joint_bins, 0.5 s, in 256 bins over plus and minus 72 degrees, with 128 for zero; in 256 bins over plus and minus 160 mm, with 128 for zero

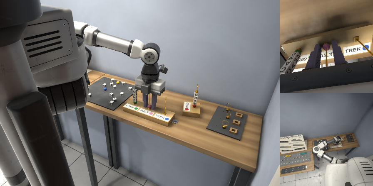R joints -67 99 101 129 89 76 111, 611 26 840, -1 0 -100, 15 -99 0, 26. Torso joints 619. Base. Camera 50 -386 1323, 66 54 -52, 63 -77 -1

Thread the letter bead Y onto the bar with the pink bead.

119 138 108 126 107 137 124 54 128 128 128 128
